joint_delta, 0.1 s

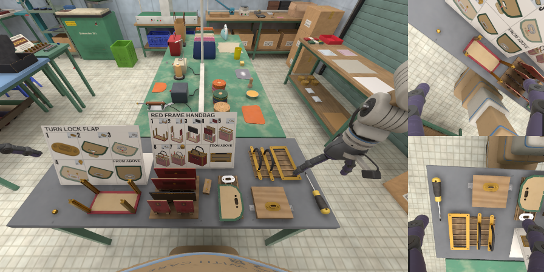R joints 121 54 -127 119 -72 10 61, 332 -361 303, 0 0 -100, 0 100 0, 126, tips 0 -74 146, 0 74 147. L joints 8 126 -17 118 -53 28 -106, 282 496 390, 16 -10 -98, 65 -74 18, 126, tips 0 75 146, 0 -74 147. Torso joints 666. Base. Head 0 48. Camera 93 1 734, 67 0 -74, 0 -100 0

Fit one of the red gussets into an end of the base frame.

R498499500499501499500500t500500500i500500500 L619419366505487463598500
